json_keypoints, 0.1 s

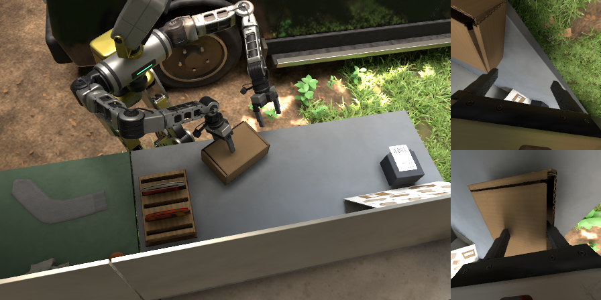R 510 55 854, 43 5 -90, -90 -1 -43, 70. L 548 282 867, 62 -14 -77, -4 98 -21, 110. Base. Camera 993 -538 2146, -32 39 -87, 72 70 5
{"right": {"points": [457.8, 49.9, 962.5, 550.0, 55.6, 873.7, 469.0, 55.1, 834.9]}, "left": {"points": [473.3, 299.0, 959.2, 545.5, 346.0, 853.3, 550.4, 218.9, 880.1]}, "base": [0.0, 0.0, 0.000]}

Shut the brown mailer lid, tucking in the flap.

{"right": {"points": [473.0, 48.6, 965.9, 553.5, 55.7, 866.0, 466.5, 54.7, 837.7]}, "left": {"points": [473.7, 299.1, 958.5, 545.8, 346.1, 852.6, 550.7, 219.0, 879.4]}, "base": [0.0, -0.1, 0.000]}
